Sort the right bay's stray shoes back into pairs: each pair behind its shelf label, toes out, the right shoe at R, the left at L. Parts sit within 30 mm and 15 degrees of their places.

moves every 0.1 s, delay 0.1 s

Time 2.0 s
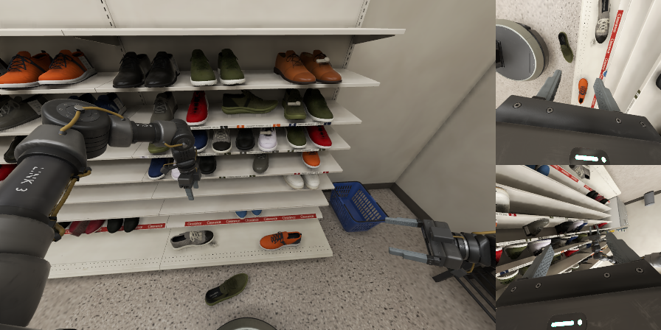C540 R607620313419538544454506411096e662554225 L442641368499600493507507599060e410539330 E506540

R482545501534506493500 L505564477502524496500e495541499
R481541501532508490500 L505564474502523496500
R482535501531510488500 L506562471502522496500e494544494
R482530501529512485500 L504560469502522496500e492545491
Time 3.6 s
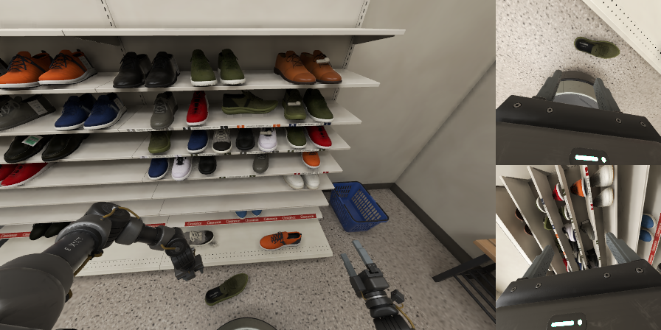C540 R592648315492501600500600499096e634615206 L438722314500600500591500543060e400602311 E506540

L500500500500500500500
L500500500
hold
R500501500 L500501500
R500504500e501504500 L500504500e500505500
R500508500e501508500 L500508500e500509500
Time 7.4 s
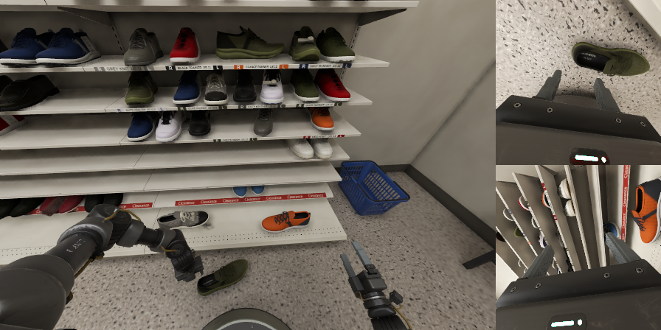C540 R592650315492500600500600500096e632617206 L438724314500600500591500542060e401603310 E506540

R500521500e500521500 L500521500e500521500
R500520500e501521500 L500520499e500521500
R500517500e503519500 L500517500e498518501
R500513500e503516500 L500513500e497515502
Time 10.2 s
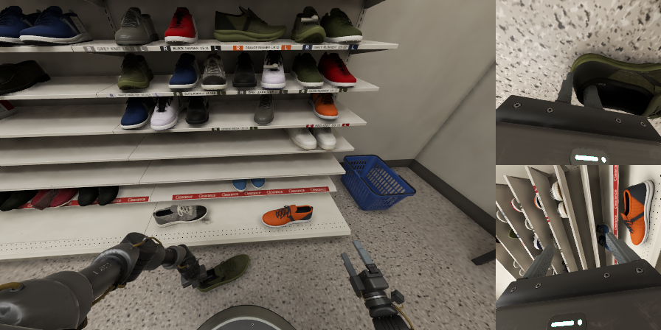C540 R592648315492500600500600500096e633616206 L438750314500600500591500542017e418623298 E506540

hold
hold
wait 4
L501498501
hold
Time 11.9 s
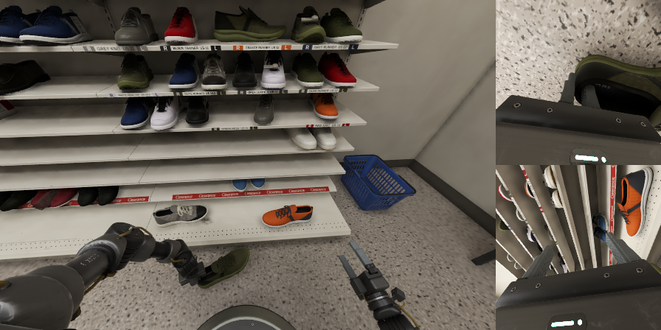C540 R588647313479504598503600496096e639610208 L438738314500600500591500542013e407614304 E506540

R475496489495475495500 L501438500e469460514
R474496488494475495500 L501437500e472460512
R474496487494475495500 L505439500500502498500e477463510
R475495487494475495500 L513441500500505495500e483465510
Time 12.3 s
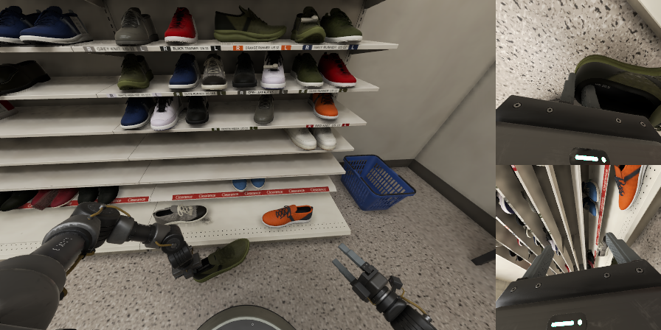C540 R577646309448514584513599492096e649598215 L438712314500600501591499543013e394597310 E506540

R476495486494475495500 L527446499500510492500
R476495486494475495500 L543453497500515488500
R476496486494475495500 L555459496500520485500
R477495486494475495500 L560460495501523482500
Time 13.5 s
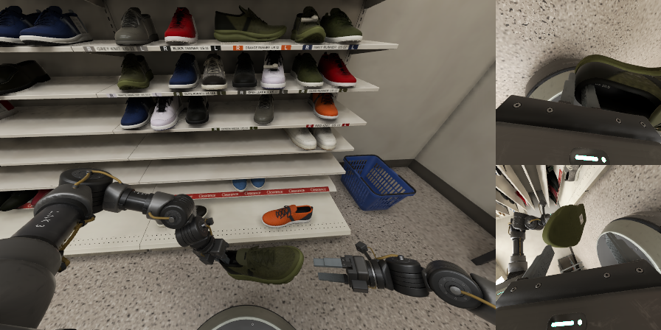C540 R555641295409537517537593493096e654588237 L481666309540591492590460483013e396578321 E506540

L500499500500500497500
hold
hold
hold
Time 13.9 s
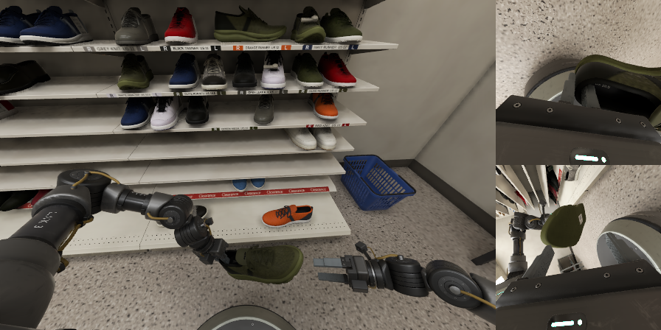C540 R555641295409537517537593493096e654589237 L481666309541591493589458483013e395578320 E506540

hold
R500499500 L501498499
R500496500e500496500 L501495499e500496500
R500492500e500491500 L500491500e500491500
R500487500e500487500 L500486500499500498500e499487499
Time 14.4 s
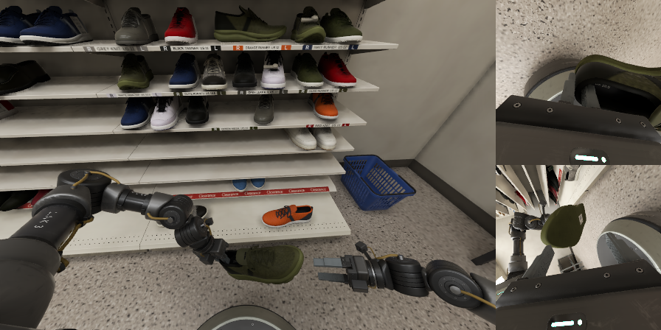C540 R555641295409537517537593493096e654588237 L481666309541591493589458483013e396578320 E506540

R500484500e500484500 L500483500e498485498
R500480500e500480500 L500478500e498482499
R500476500e501478500 L500475500e498479499
R500476500e501478500 L500475499e499480499
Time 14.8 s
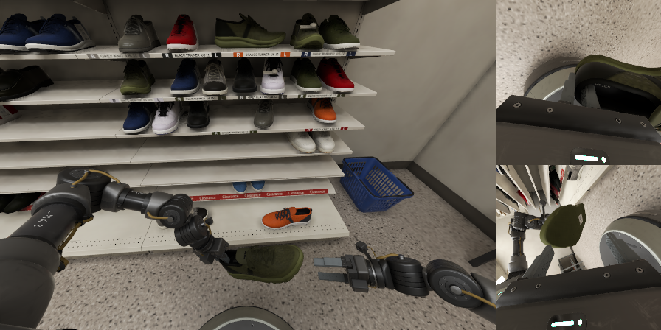C540 R555640296409537517537593493096e654588237 L481665309541591492589458484013e395577321 E506540

R500479500e500480500 L500478500e499481499
R500481500e500481500 L500480500e499482499
R500482500e499482500 L500481500e499483499
R500482499e499482500 L500481500e499483498
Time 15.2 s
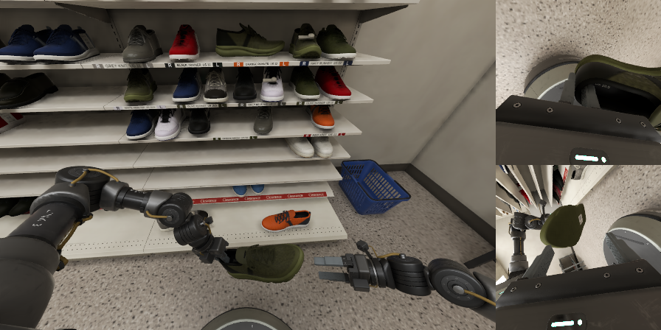C540 R555639296409537517537593493096e654587237 L481664309541591492589458483013e395576321 E506540

R499480499e499481500 L500479500e499482498
R499480500e500480500 L500479500e499482499
R500482500e499482500 L500480500e499483499
R500483500e499482500 L500481500e499484498
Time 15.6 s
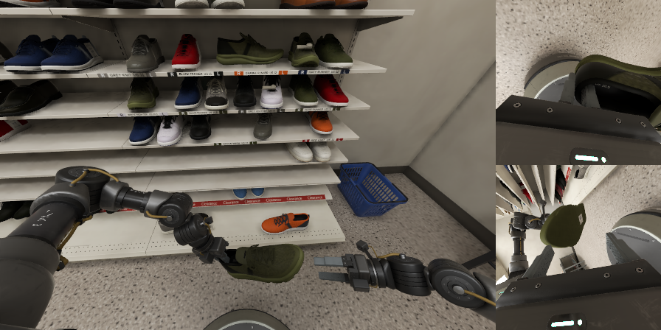C540 R555639296409537517537593493096e654587237 L481664309541591492589458483013e395576321 E506540

R500481500e499481500 L500480500e499483498
R500480500e500480500 L500479500e499482499
R500482500e500481500 L500481499e499483499
R500481500e500481500 L500480499e499483499
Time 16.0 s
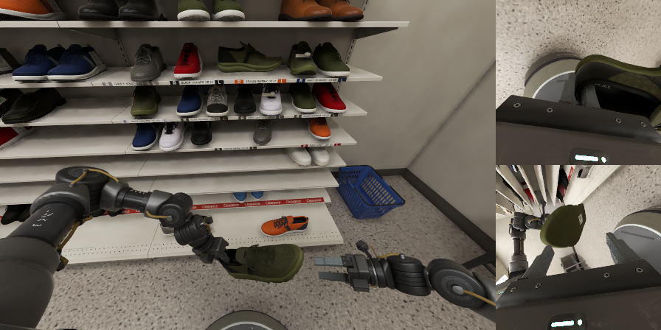C540 R555639296409537517537593493096e654587237 L481664309541591492589458483013e395576321 E506540

R500482500e499482499 L500481500e499484499
R500481500e500481499 L500480500e499483499
R500482499e499482500 L500481500e499484499
R500483500e499482500 L501482500e499484498
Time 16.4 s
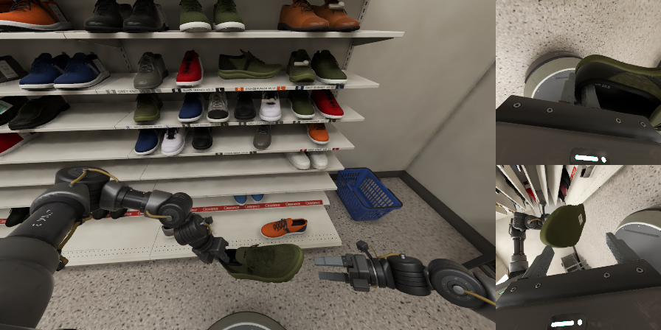C540 R555639296409537517537593493096e654586237 L481664309541591492589458483013e395575321 E506540

R500481500e499480500 L500480500e499482498
R500477500e500478500 L500476500e499479499
R500480499e500480500 L500478500e499481499
R500482500e500482500 L500480499e499483499
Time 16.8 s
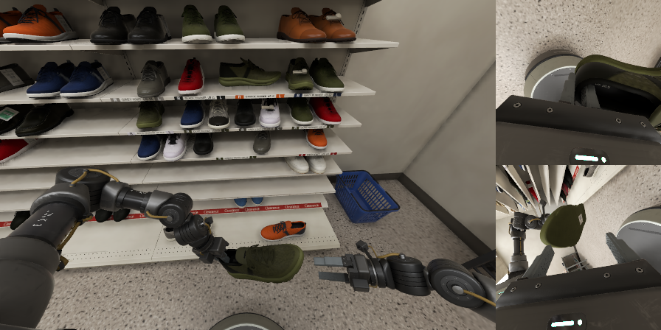C540 R555639296409537517537593493096e654586237 L481664309541591492589458483013e395575321 E506540

R500483500e499483500 L500482499e499485498
R500481500e500481500 L500480500e499483498
R499481499e499481500 L500480500e499483498
R500480500e499480500 L500479500e499482499
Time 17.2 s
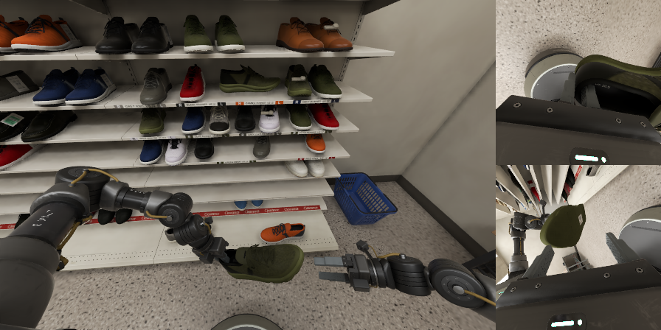C540 R555639295409537517537593493096e654587237 L481664309541591492589458483013e395576321 E506540

R500481500e499481500 L500480500e499482499
R500481500e500481500 L500480500e499482499
R500482500e500482500 L500481500e499484499
R500483500e500483500 L500482500e499485499
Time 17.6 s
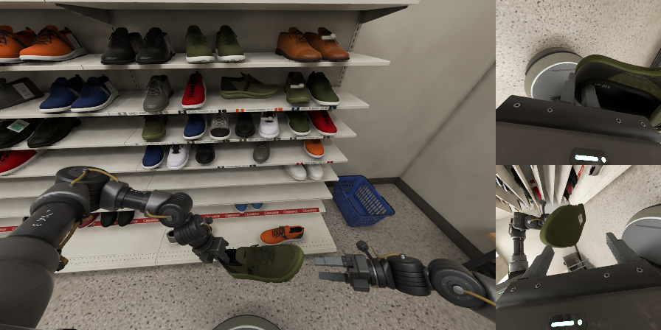C540 R555639295409537517537593493096e654587237 L481664309541591492589458483013e395576321 E506540

R500484500e499484500 L500483500e499486498
R500483500e499483500 L500482499e499484498
R500482500e499481500 L500481499e499483498
R500483499e499482500 L500482500e500484498
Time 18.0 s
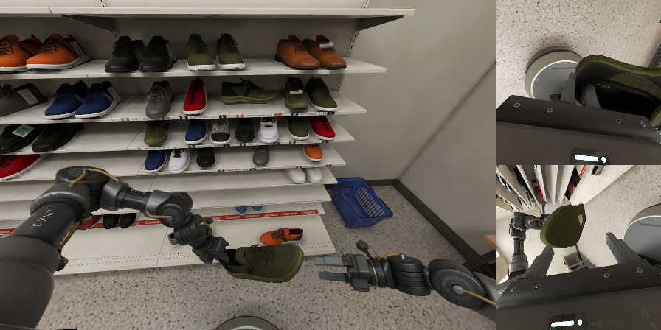C540 R555639296409537517537593493096e654587237 L481664309541591492589458484013e395576321 E506540

R500487499e498484500 L500486500e500487498
R500492500e499490500 L501490500e500492498
Re499496500 Le499498497
L500498499
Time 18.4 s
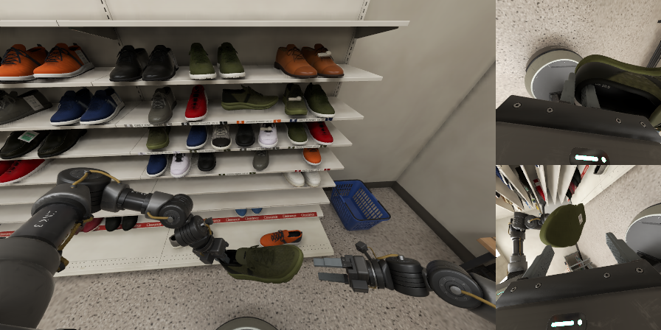C540 R555641296409537517537593493096e654588237 L481666309541591492589458483013e396578321 E506540

R500498500
hold
hold
hold
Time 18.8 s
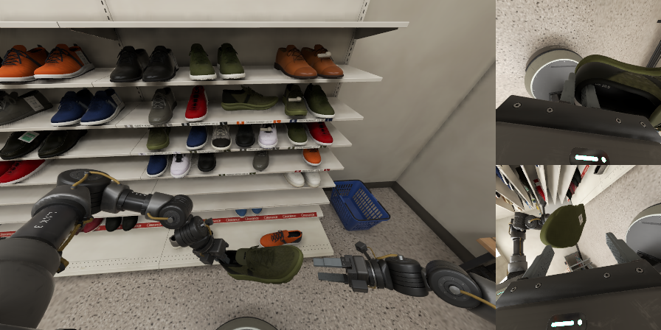C540 R555641296409537517537593493096e654588237 L481666309541591492589458483013e395578320 E506540

B503500500
B513500500
B528500500
B542500500
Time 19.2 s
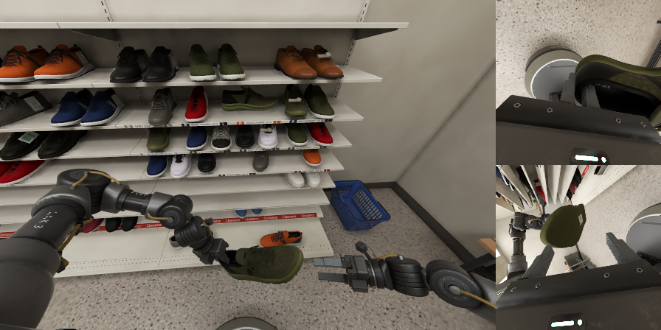C540 R555641296409537517537593494096e654589238 L481666310541591492589458483013e395578321 E506540

R500502504 B552500500
B558500500
B560500500
B557500500
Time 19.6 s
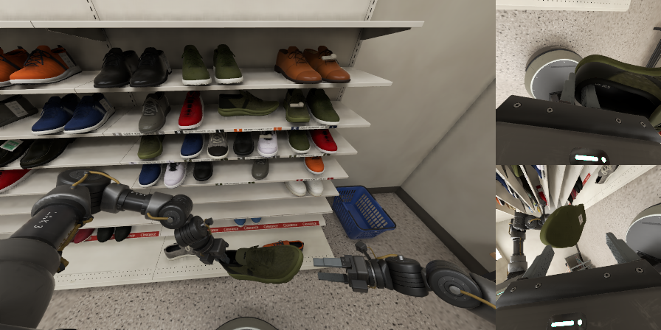C540 R555641295409537517537593493096e654588237 L481666309541591492589458484013e395578320 E506540

B549500500
B537500501
B522500501
B507500504
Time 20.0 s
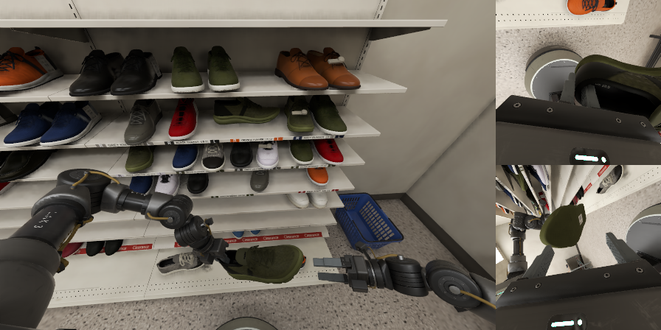C540 R555641295409537517537593493096e653588236 L481666309541591492589458484013e395578319 E506540

B500500517
B499500536
L499499500 B500500549
B500500550
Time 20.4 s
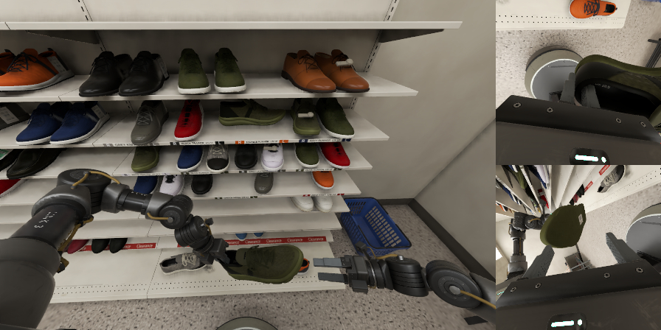C540 R555641296409537517537593493096e653589241 L481666310541591492589458483013e393578319 E506540

R499500501 B500500539
B500500520
hold
R502500499
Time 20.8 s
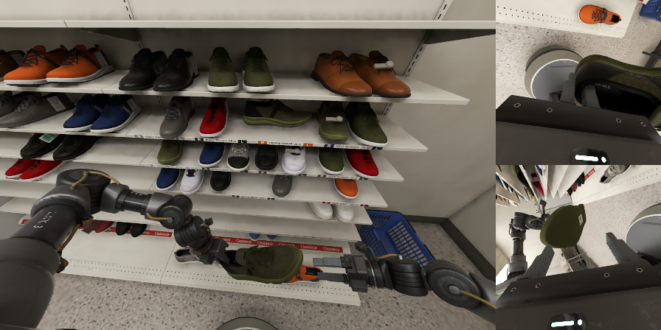C540 R555641296409537517537593493096e654589237 L481666309542591492589458483013e395578320 E506540

L501499501
hold
hold
hold
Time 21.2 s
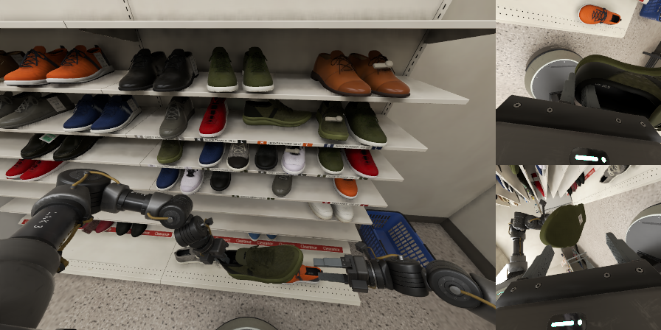C540 R555641295409537517537593493096e654588237 L481666309541591492589458484013e395578320 E506540

R500500500
hold
hold
E496501
L500499500 E485504
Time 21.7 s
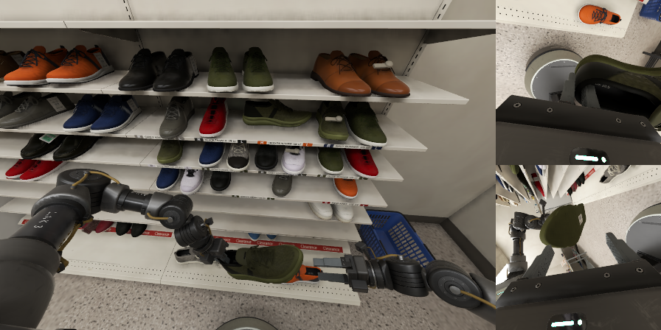C540 R555641295409537517537593493096e654588237 L481666309541591492589458483013e395578320 E506540

E475507
E475507
hold
hold
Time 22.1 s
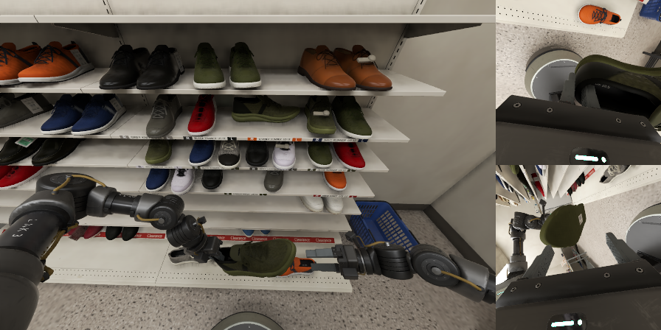C541 R550641300408537510537593496096e653588249 L475666308542591495590458490013e388578312 E501542

hold
hold
hold
hold
R495495504497496498500
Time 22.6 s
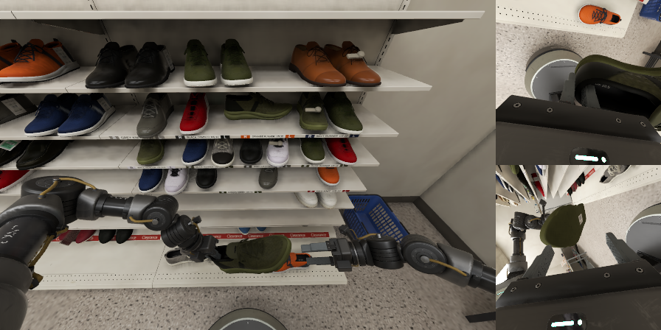C542 R548640301408537508537593497096e652588253 L473666307542591496590458493013e386577309 E500542

R490489508495491495500
R484482514492486492500
R481479517489483491500
R480479516489484491500
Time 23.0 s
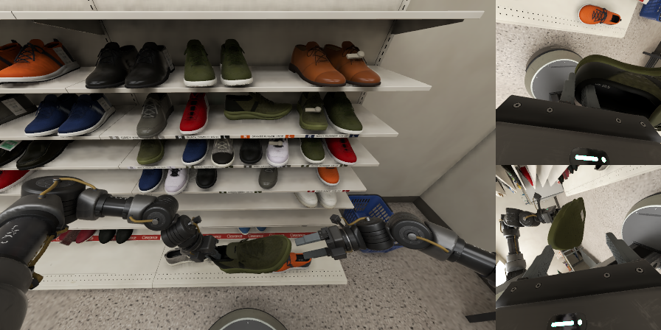C542 R543635305411544491545589495096e648589263 L473665307542591496590458493013e386577309 E500542

R481485512491486492497
R478496503495491495500
R474507496497495497500
R472514491
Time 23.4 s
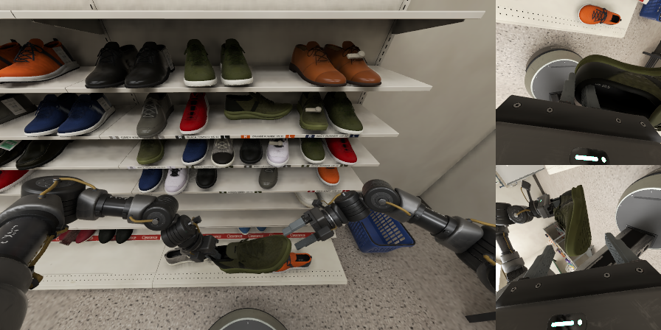C542 R533632308418550471554584494093e635592285 L473666307542591496590458493013e386577309 E500542

R473516491500500500497
R476515491
R480512492500500500460
R488507495500500500460
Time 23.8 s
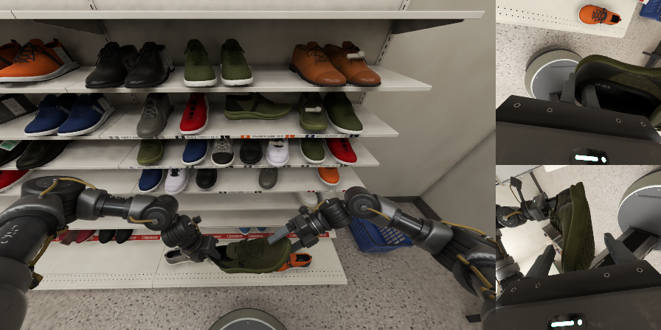C542 R524638305418550471554584494083e630598287 L473665307542591496590458493013e386577309 E500542

R495503498500500500460
R500500500500500500460
R500499500500500500490
R500500500500500500490
R500500500501500500490
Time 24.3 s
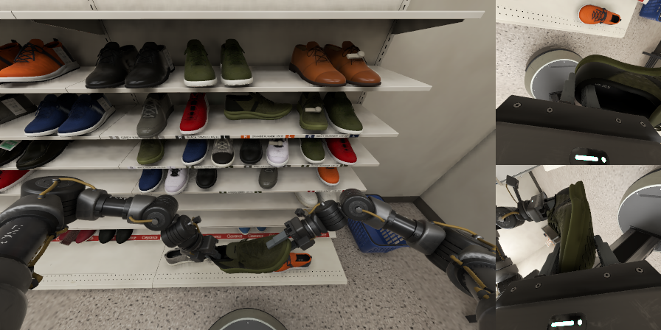C542 R522639304419550471554584494056e628600287 L473666307542591496590458493013e386577309 E500542

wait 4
L500500499500500500532
hold
hold
hold
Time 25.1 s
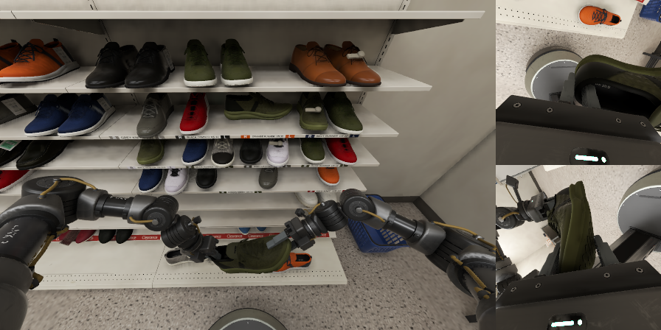C542 R522639304419551471554584494056e628600287 L473666307542591497591458493021e386578309 E500542

hold
hold
L497493500
L492482501
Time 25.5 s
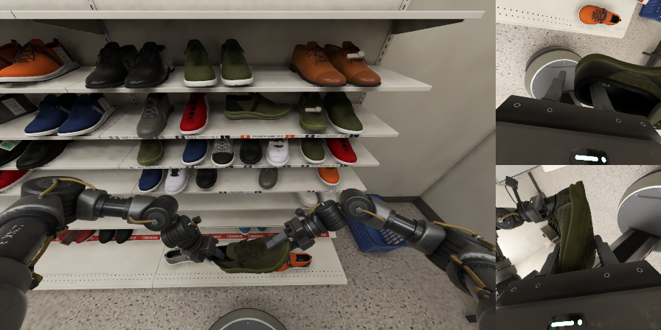C542 R522639304419551471555583494056e628600287 L473665307542591497590458493045e386578309 E500542

L486469501
L480457501
L480455503499499499504
L484460507498496497500
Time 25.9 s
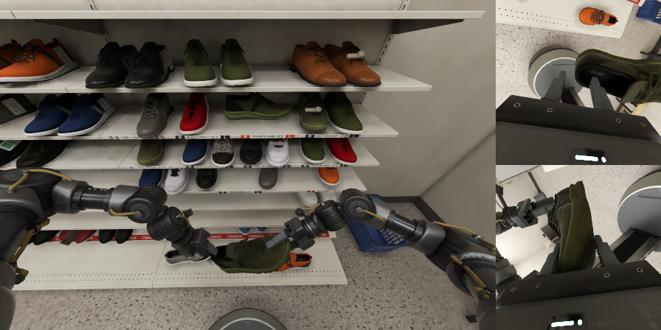C542 R522639304419551471555584494056e628600287 L466651308542591497590458493045e380569307 E500542

L492471512496490493514
L501480518495484488500e479495481
L506486524494479484514e479505478
L508487528493476481500e480512476
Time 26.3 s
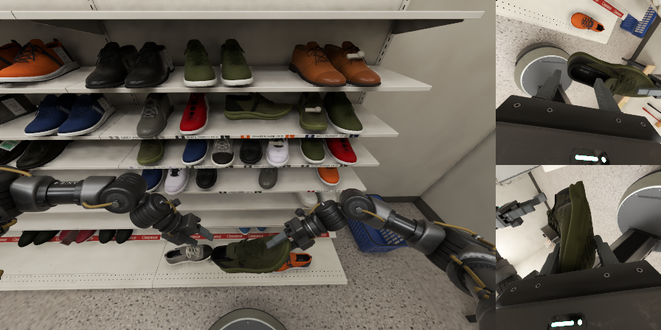C542 R522639304419551471555584494056e628600287 L465640315556583502582445514075e369562299 E500542

L509487532493473480515e482514477
L508486533493472480500
L505486532493473480512
L501487533493473479500
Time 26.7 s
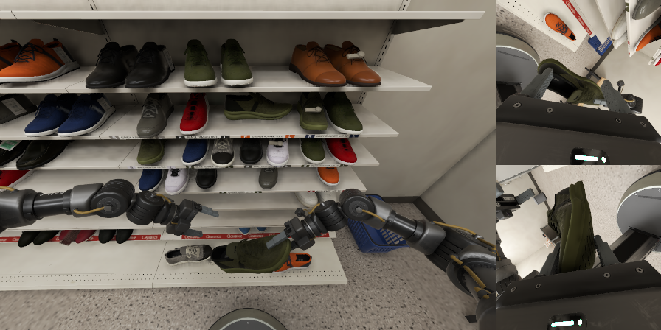C542 R522639304419551471555583494056e628600287 L468635326571568516557430544097e364566292 E500542

L494487534493473479507
L487487535494473479500
L480488535494473479500
L472489536494473479500
